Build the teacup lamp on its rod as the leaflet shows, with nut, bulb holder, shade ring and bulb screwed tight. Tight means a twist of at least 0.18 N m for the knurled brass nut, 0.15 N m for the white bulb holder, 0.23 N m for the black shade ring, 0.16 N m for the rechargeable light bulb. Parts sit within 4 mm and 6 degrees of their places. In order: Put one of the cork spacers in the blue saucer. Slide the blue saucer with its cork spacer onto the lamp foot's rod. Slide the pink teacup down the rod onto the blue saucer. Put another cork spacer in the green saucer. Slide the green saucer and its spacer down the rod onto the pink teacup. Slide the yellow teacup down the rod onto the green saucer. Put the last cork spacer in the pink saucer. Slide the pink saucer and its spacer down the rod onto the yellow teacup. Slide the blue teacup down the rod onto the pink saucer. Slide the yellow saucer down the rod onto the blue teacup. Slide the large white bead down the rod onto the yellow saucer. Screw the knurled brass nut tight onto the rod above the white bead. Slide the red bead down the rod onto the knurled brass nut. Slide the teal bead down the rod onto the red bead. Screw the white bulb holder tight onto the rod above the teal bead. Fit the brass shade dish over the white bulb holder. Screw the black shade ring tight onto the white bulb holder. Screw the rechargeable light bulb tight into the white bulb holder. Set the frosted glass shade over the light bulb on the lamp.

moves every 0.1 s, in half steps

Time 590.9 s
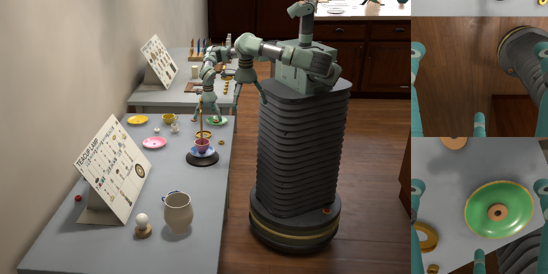C528 R494730749502600501597498526142t500418647i571541647m429541647e505663817 L532660629500600500460500591142t500582647i571459647m429459647e599615610

R502530500
R502536500
R502534500
R502526500
R502518500t500504500i496498500m503498500
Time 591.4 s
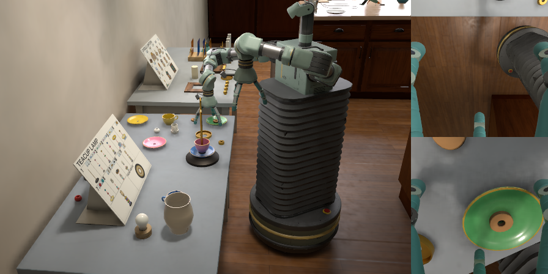C528 R494737749502600501597498526142t500418647i571541647m429541647e506667817 L532661629500600500460500591142t500582647i571459647m429459647e599615610

R502510500t500512500i490494500m510494500
R502504502i490494500m510494500
Rt500509499i499499500m506497500
Rt500498500i497499501m503500501
R502498500t500498501i492497503m508498503
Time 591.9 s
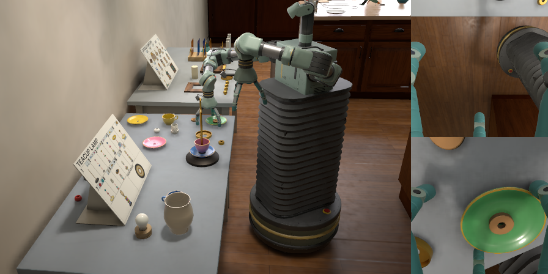C528 R494739749502600501597498526133t500428647i567537646m435536647e506668817 L532660629500600500460500591142t500582647i571459647m429459647e599615610

Rm508497503
Rt500503501i488495502m510496502
hold
Rt500503500i489496502
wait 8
R502488502
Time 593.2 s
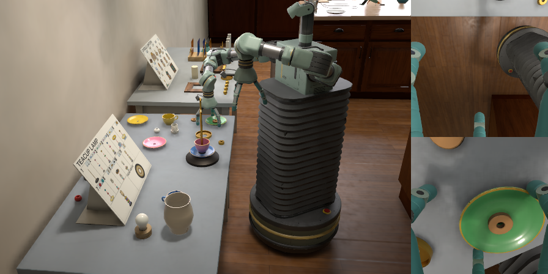C528 R494739749502600501597498526128t500431648i566535646m435535647e506668816 L532660629500600500460500591142t500582647i571459647m429459647e599615610

R502474502500500500500
R502458500500502500500
R501446494500504500500
R499432484500514500500
R497420470500526500500
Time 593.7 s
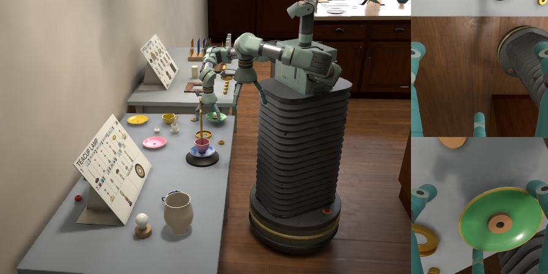C528 R494731748502600500597498523128t500431648i566534646m435534647e505664816 L532660629500600500460500591142t500582647i571459647m429459647e599615610

R495412458500536500500
R494410452500542498500
R493410448498544498500
R493410448498546498500
R493410448500546500500
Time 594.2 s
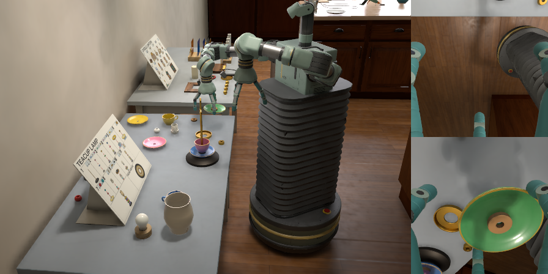C528 R492712738503600499600497493128t500431648i566534646m435534647e502656808 L532661629500600500460500591142t500582647i571459647m429459647e599615610

R493410448500546500500
R493410448500544500500
R493410448498544498500
R493410448498546498500
R495410448498546498500
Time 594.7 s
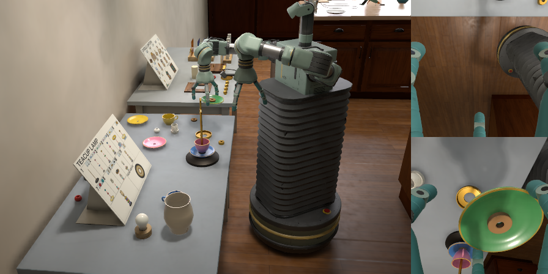C528 R490694726503600498592497460128t500431648i566534646m435534647e500646796 L532661629500600500460500591142t500582647i571459647m429459647e599615610

R493410448498546498500
R493410450500544498500
R493410450500546498500
R493410450500546498500
R493410450498546498500
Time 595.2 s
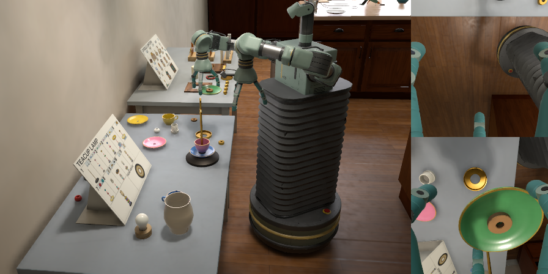C528 R488675715503600496573495432128t500431648i566534646m435534647e500635784 L532661629500600500460500591142t500582647i571459647m429459647e599615610

R493412450498544498500
R494416452498542498500
R494422456498540498500
R495428460500536498500
R496436466500532498500
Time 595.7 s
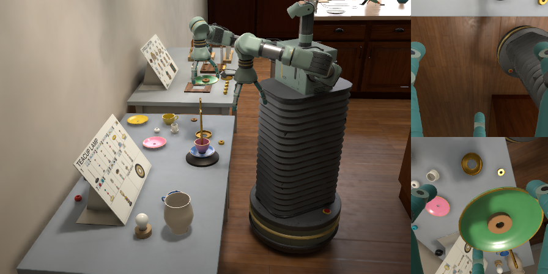C528 R486658705503600494548493413128t500431648i566534646m435534647e504623771 L532661629500600500460500591142t500582647i571459647m429459647e599615610

R500456478
R501476492498510500500
R502492500
hold
hold
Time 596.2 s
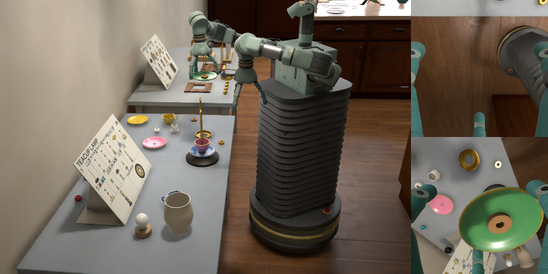C528 R486653701503600494540493409128t500431648i566534646m435534647e506619767 L532661629500600500460500591142t500582647i571459647m429459647e599615610

hold
hold
hold
hold
B500501500
B501502500
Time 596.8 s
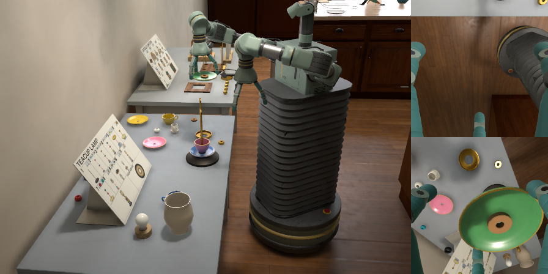C528 R486653701503600494540493409128t500431648i566534646m435534647e506619767 L532661629500600500460500591142t500582647i571459647m429459647e599615609

B502503500
B503504500
B503506500
B504507500
B504507500
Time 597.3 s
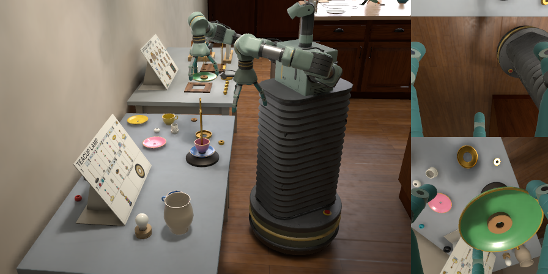C528 R486653698503600494540493409128t500431648i566534646m435534647e506619764 L532661626500600500460500591142t500582647i571459647m429459647e598615606

B505507500
L503496504 B505508500
B505509500
B505509500
B505509500
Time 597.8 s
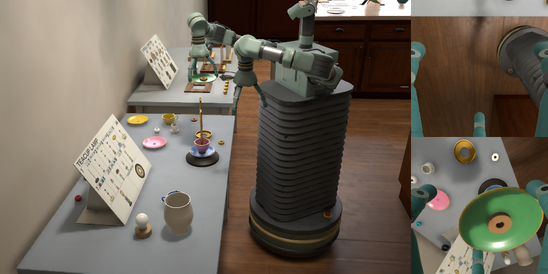C528 R485653693503600494540493409128t500431648i566534646m435534647e505619759 L531660620500600500460500591142t500582647i571459647m429459647e598615601

B505509500
B505509500
B505509500
B505508500
B504507500
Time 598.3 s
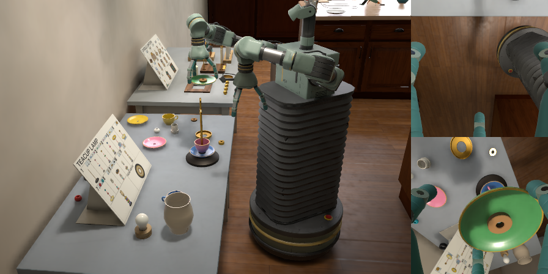C528 R485653687503600494540493409128t500431648i566534646m435534647e505619754 L531661615500600500460500591142t500582647i571459647m429459647e597615596

B503506500
B503505500
B502503500
B502502500
hold
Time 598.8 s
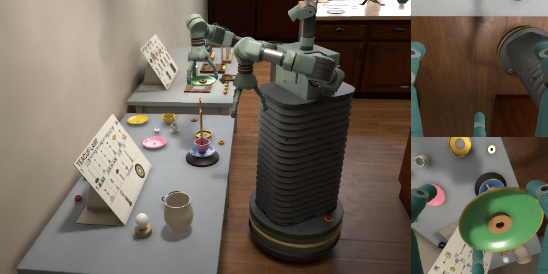C528 R484653685503600494540493409128t500431648i566534646m435534647e505619751 L531660613500600500460500591142t500582647i571459647m429459647e597615593

hold
B500502500
B501503500
B502504500
B503505500
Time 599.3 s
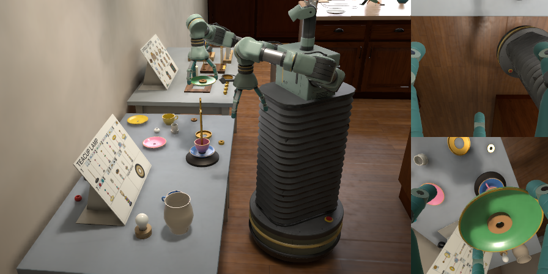C528 R484653684503600494540493409128t500431648i566534646m435534647e505619750 L531660611500600500460500591142t500582647i571459647m429459647e597615592

R500498502 B504506500
B504507500
B505508500
B505509500
B505509500
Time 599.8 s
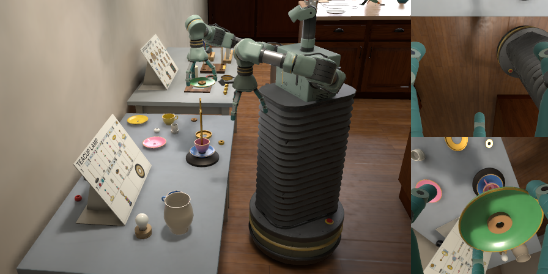C528 R483653679503600494540493409128t500431648i566534646m435534647e504619745 L530660607500600500460500591142t500582647i571459647m429459647e596615587

B505509500
B505509500
B505509500
B505508500
B505507500
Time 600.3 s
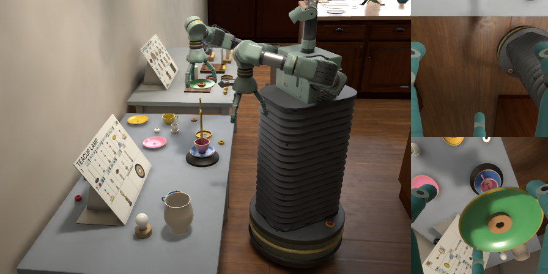C528 R483653674503600494540493409128t500431648i566534646m435534647e503619740 L529661601500600500460500591142t500582647i571459647m429459647e596615582

B504507500
B503506500
B503505500
B502503500
B501502500
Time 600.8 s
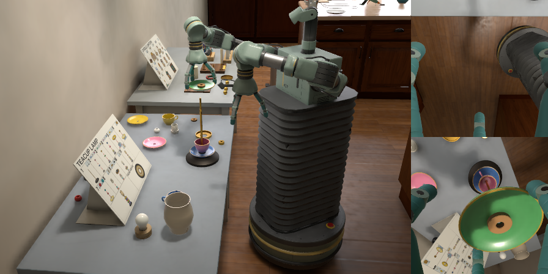C528 R483653670503600494540493409128t500431648i566534646m435534647e503619737 L529661598500600500460500591142t500582647i571459647m429459647e595615579

hold
B501501500
B502503500
B503505500
B503506500
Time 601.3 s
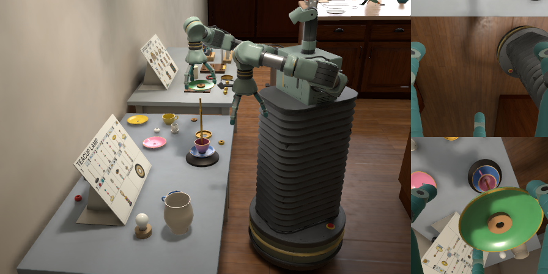C528 R482653669503600494540493409128t500431648i566534646m435534647e503619735 L529660597500600500460500591142t500582647i571459647m429459647e595615577

B504507500
B505508500
B505509500
B505508500
B504507500
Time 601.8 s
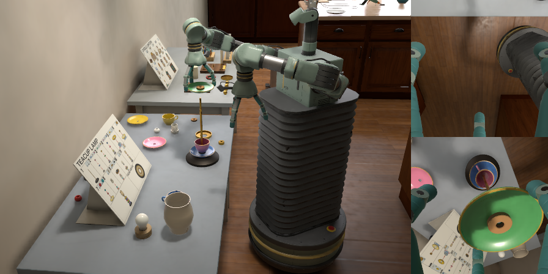C528 R482653664503600494540493409128t500431648i566534646m435534647e502619730 L528661591500600500460500591142t500582647i571459647m429459647e595615572

B504507500
B503506500
hold
B501501500
hold
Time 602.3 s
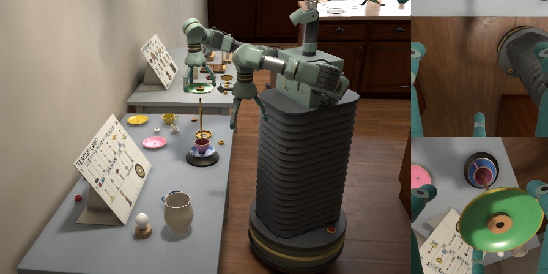C528 R482653662503600494540493409128t500431648i566534646m435534647e502619728 L528660589500600500460500591142t500582647i571459647m429459647e594615570

hold
hold
hold
hold
hold
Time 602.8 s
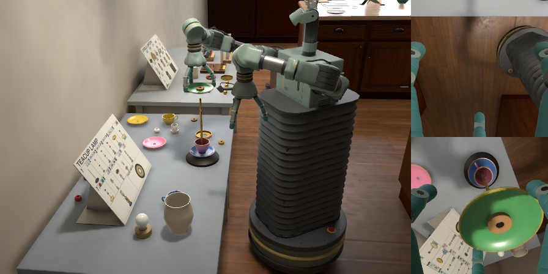C528 R482653662503600494540493409128t500431648i566534646m435534647e502619728 L528660589500600500460500591142t500582647i571459647m429459647e594615570

R502508502
R502518502
R502526502
R502524502
R502516502
